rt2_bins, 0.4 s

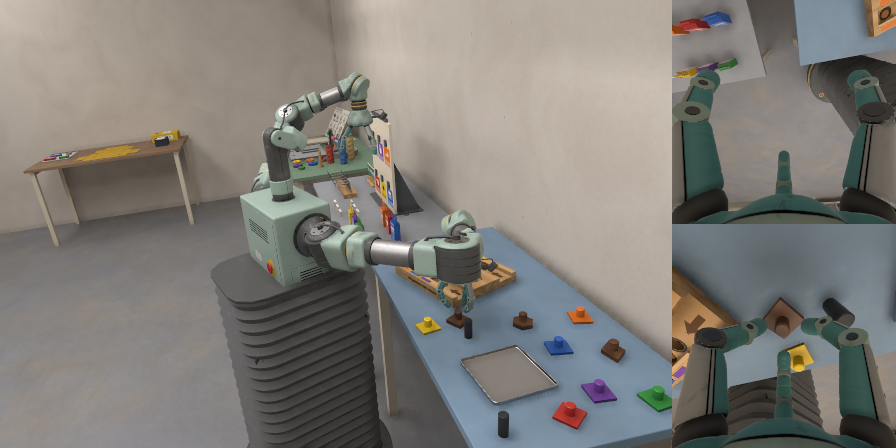R 371 -351 888, 0 0 -100, -93 -36 0, 45, tips 0 -31 146, 26 15 146, -27 15 147. L 502 316 1216, 0 0 -100, 0 -100 0, 142, tips 0 82 147, 71 -41 147, -71 -41 147. Base. Camera -462 -1268 1648, 42 83 -37, 86 -49 -11

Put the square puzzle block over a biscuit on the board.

0 127 132 120 128 128 128 174 128 128 128 128 128 128 128 128 128 128 128 128 128 128 128 0 128 128 128 128 128 128 128 128 128 128 128 128
